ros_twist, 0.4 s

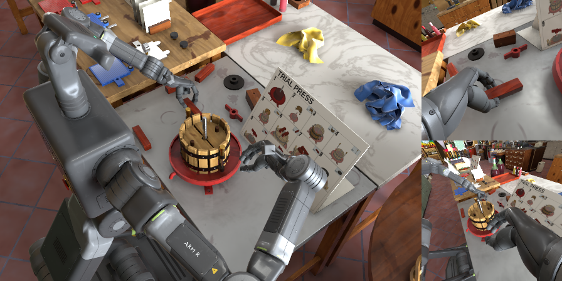R 320 -253 301, -48 47 -74, 71 71 0, 13, tips 15 33 124, 24 61 125, 6 61 126, -10 40 66, -21 39 60. L 458 251 33, -1 -34 -94, -100 2 1, 23, tips 15 -27 124, 24 -65 125, 6 -65 125, -10 -40 60, -21 -40 55. Base. Camera -122 -719 1185, 36 51 -78, 81 -58 0

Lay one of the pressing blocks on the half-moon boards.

right_twist: {linear: {x: 0.000, y: 0.000, z: 0.000}, angular: {x: 0.00, y: 0.00, z: 0.00}}
right_gripper: {position: 0.013}
right_thumb: {thumb_x: 0.000, thumb_y: 0.000, thumb_z: 0.000}
right_index: {index_x: 0.000, index_y: 0.000, index_z: 0.000}
right_middle: {middle_x: 0.000, middle_y: 0.000, middle_z: 0.000}
right_ring: {ring_x: 0.000, ring_y: 0.000, ring_z: 0.000}
right_little: {little_x: 0.000, little_y: 0.000, little_z: 0.000}
left_twist: {linear: {x: 0.000, y: 0.001, z: 0.061}, angular: {x: 0.00, y: 0.00, z: 0.00}}
left_gripper: {position: 0.008}
left_thumb: {thumb_x: 0.000, thumb_y: 0.000, thumb_z: 0.000}
left_index: {index_x: 0.000, index_y: 0.000, index_z: 0.000}
left_middle: {middle_x: 0.000, middle_y: 0.000, middle_z: 0.000}
left_ring: {ring_x: 0.000, ring_y: -0.002, ring_z: -0.004}
left_little: {little_x: 0.000, little_y: 0.000, little_z: -0.004}
cmd_vel: {linear: {x: 0.000, y: 0.000}, angular: {z: 0.000}}
